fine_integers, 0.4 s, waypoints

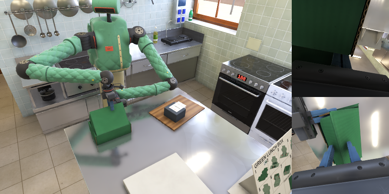R 734 -182 188, 10 1 -99, 99 13 10, 36. L 727 -100 107, 99 10 -11, -10 99 3, 2. Base. Camera 1715 -339 938, -76 31 -57, 37 93 1
73359,-18242,18847,20205,23126,1202,3639,72740,-9954,10736,-634,16813,967,225,0,0,0

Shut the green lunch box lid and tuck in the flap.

73905,-18338,18051,19583,22422,2712,3564,72577,-10114,10847,-567,16804,878,0,8,-1,1
